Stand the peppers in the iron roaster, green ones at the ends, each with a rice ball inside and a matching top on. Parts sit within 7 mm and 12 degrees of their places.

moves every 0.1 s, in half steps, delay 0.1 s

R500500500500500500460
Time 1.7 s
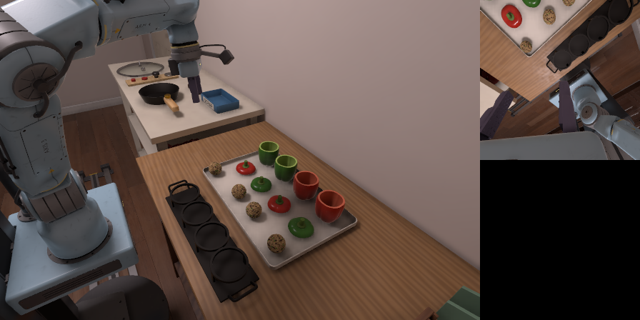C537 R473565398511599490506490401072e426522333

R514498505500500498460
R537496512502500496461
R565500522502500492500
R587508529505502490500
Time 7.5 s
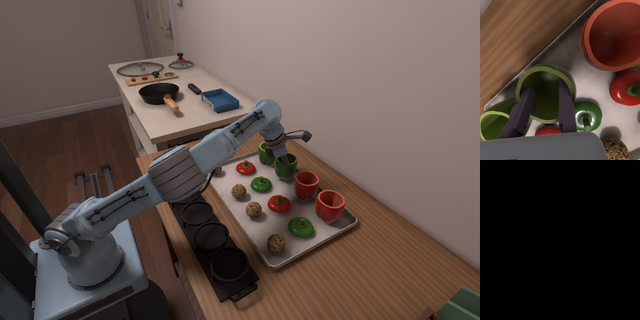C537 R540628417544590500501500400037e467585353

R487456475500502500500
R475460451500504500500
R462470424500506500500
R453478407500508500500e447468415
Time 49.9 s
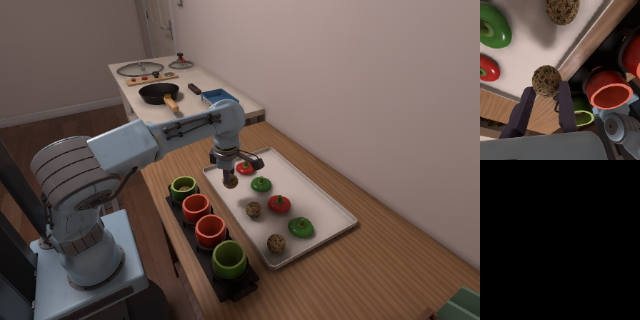C537 R487620385501600504476504403036e431563324

R431470442508502500500e417494437
R429478440508500500500e417502435
R433488444508500498500
R448504455506502498500
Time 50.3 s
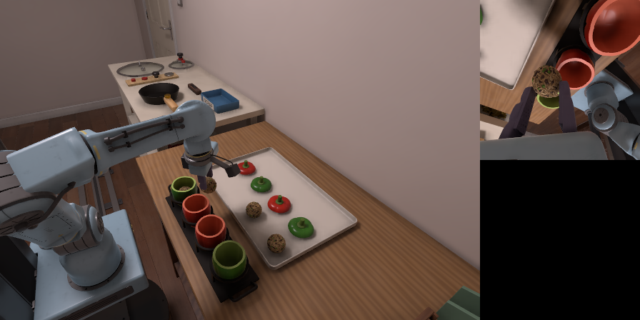C537 R473615373503599510475510404036e413563311

R468522472504502500500
R483540485
R494548496
R500542500
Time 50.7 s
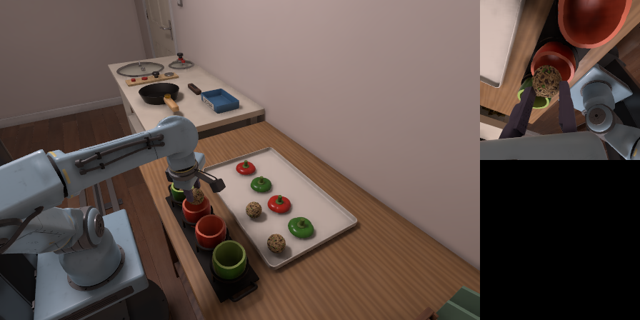C537 R468622369503599512474512404036e410566305

R500528500
R500514500
hold
hold
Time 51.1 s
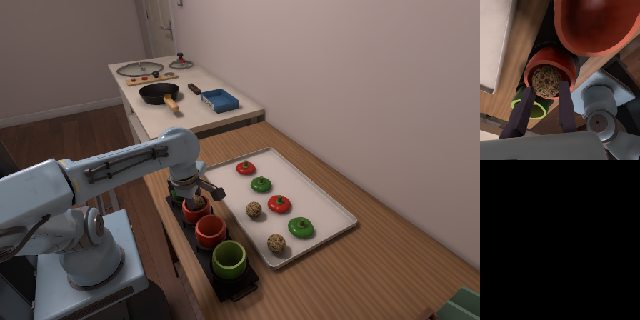C537 R468626369503599512474512404036e411567304

hold
R500504498
R500510498500498500500
R498510496
R498506496
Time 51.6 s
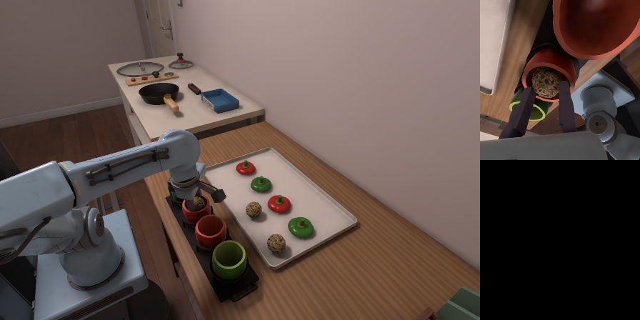C537 R468628368503599512475512404036e412568303

R500504498488500503500
R500504500476500505500
R500502502482500503500
hold
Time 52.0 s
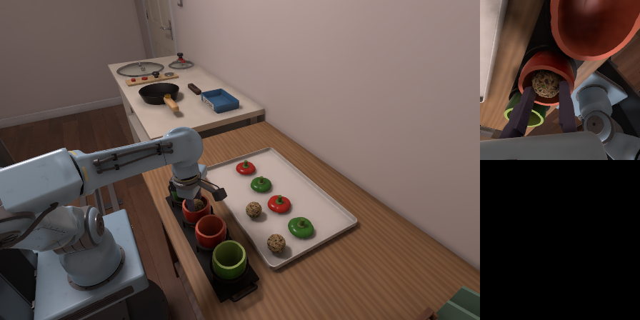C537 R468629368500600500475501403036e413563310

hold
hold
R500510500
R500520500
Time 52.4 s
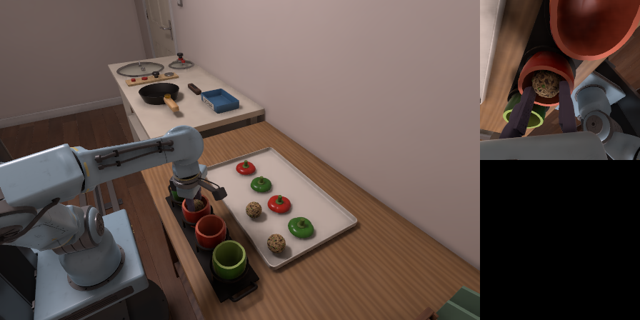C537 R468630368500600501475501403036e413564310

R500520500
R500514500
R500510500
R500504500500500502510
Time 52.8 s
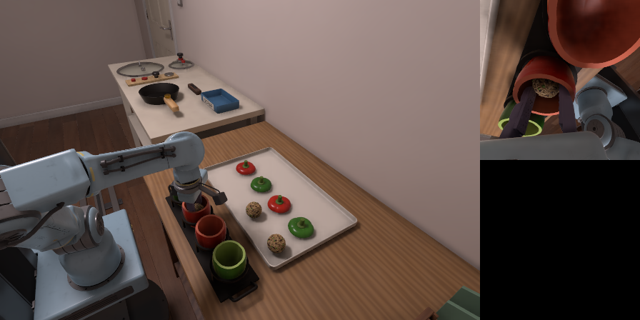C537 R468633368500600501475501403036e414564309

R500500500500500500505
R500500502500500500500
hold
R500500500
